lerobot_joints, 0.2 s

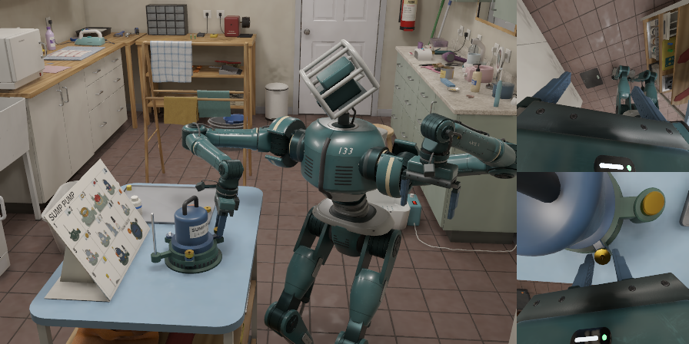R joints 96 55 -96 124 -99 91 -69, 401 -230 82, 15 -14 -98, -67 -74 0, 33. L joints 168 70 -135 103 118 -115 29, 331 402 318, -1 0 -100, 0 -100 0, 110. Torso joints 327. Base. Camera 1560 783 924, -74 -55 -39, -59 80 0
{"right_j1.pos": 96.1, "right_j2.pos": 55.3, "right_j3.pos": -96.3, "right_j4.pos": 124.1, "right_j5.pos": -98.8, "right_j6.pos": 91.4, "right_j7.pos": -69.1, "right_grip.pos": 30, "left_j1.pos": 168.2, "left_j2.pos": 70.5, "left_j3.pos": -135.5, "left_j4.pos": 102.8, "left_j5.pos": 118.5, "left_j6.pos": -114.7, "left_j7.pos": 28.8, "left_grip.pos": 100, "t1.pos": 326.7, "forward.pos": 0.0, "left.pos": 0.0, "turn_left.pos": 0.0}

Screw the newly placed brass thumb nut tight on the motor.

{"right_j1.pos": 96.4, "right_j2.pos": 59.8, "right_j3.pos": -96.3, "right_j4.pos": 126.4, "right_j5.pos": -99.3, "right_j6.pos": 86.1, "right_j7.pos": -97.6, "right_grip.pos": 38, "left_j1.pos": 168.2, "left_j2.pos": 70.3, "left_j3.pos": -135.4, "left_j4.pos": 102.6, "left_j5.pos": 118.6, "left_j6.pos": -114.8, "left_j7.pos": 28.8, "left_grip.pos": 100, "t1.pos": 325.5, "forward.pos": -0.1, "left.pos": 0.0, "turn_left.pos": 0.0}
